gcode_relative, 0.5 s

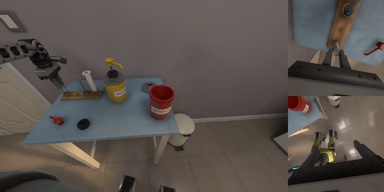R 231 -219 375, 0 0 -100, 6 -100 0, 110. L 461 595 96, 0 0 -100, -93 -36 0, 22. Base. Camera 120 17 444, 70 15 -70, 21 -98 0

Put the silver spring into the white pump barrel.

T2 G91 G1 X2.1 Y-8.2 Z65.3 A0.0 B0.0 C0.0 S18.9
